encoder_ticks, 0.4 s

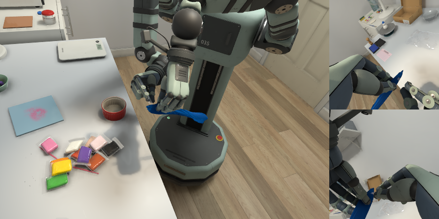R joints 130 1 9 123 -58 89 8, 567 -70 246, 76 64 -6, 63 -72 29, 0, tips 12 34 106, 14 45 106, 6 38 53, -8 36 47. L joints 133 -10 60 69 72 -15 28, 582 -30 246, 14 -26 -96, -80 -60 4, 0, tips 14 -30 106, 18 -40 105, 6 -39 104, -10 -38 102. Torso joints 610. Camera 950 95 623, -68 -21 -70, -40 91 11
3530,2060,2148,3444,1385,3063,2144,0,12,34,106,14,45,106,6,38,53,-8,36,47,3566,1937,2729,2830,2862,1878,2370,0,14,-30,106,18,-40,105,6,-39,104,-10,-38,102,610

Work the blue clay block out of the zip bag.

3539,2047,2134,3455,1384,3070,2162,0,16,67,90,20,14,88,6,38,53,-8,35,47,3565,1938,2727,2828,2863,1878,2370,0,16,-64,89,15,-24,96,4,-33,101,-9,-35,100,610
